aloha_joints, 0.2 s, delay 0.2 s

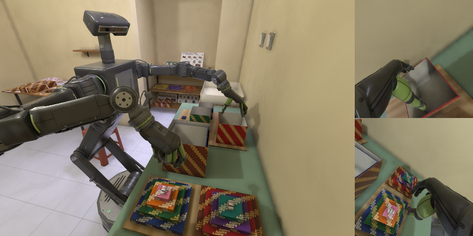R joints 101 84 -90 115 -104 69 -146, 454 -383 238, -1 0 -100, 100 0 -1, 38, tips 15 20 124, 24 74 126, 6 73 125, -10 40 66, -22 39 60. L joints 88 26 -86 67 63 -63 43, 676 139 176, 0 -1 -100, -100 5 -1, 96, tips 15 12 123, 21 -101 126, 4 -106 125, -13 -107 122, -28 -104 102. Torso joints 413. Base. Camera 574 -729 581, -22 85 -47, 97 25 0
[1.538, 0.448, -1.505, 1.164, 1.097, -1.098, 0.759, 1.00, 0.015, 0.012, 0.123, 0.021, -0.101, 0.126, 0.004, -0.106, 0.125, -0.013, -0.107, 0.122, -0.028, -0.104, 0.102, 1.771, 1.464, -1.566, 2.012, -1.808, 1.200, -2.549, 0.40, 0.015, 0.020, 0.124, 0.024, 0.074, 0.126, 0.006, 0.073, 0.125, -0.010, 0.040, 0.066, -0.022, 0.039, 0.060, 0.413, 0.000, 0.000, 0.000]

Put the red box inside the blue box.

[1.493, 0.431, -1.510, 1.130, 1.068, -1.055, 0.761, 1.00, 0.015, 0.012, 0.122, 0.021, -0.106, 0.124, 0.004, -0.106, 0.125, -0.012, -0.107, 0.122, -0.028, -0.104, 0.102, 1.771, 1.463, -1.566, 2.012, -1.808, 1.200, -2.549, 0.39, 0.015, 0.021, 0.124, 0.024, 0.074, 0.125, 0.006, 0.073, 0.125, -0.010, 0.041, 0.066, -0.021, 0.039, 0.060, 0.413, 0.000, 0.000, 0.000]
